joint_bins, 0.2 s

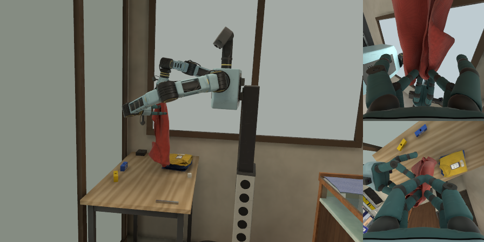R joints 107 10 -91 91 98 -89 -170, 445 45 1301, 14 2 -99, -32 -94 -6, 0, tips 18 -2 131, 19 7 133, -19 7 132, -19 -9 133. L joints 77 41 -102 68 -2 86 -23, 454 85 1240, -44 -90 -3, 90 -44 0, 112, tips 19 71 129, 19 -70 129, -19 -18 131, -19 18 131. Torso joints 938. Base. Camera -109 1709 1450, 24 -96 -16, -97 -25 4

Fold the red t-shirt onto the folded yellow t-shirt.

128 128 128 128 128 128 128 0 128 128 128 128 128 128 128 128 128 128 128 128 128 128 128 128 128 128 128 255 128 128 128 128 128 128 128 128 128 128 128 128 128 128 128 128
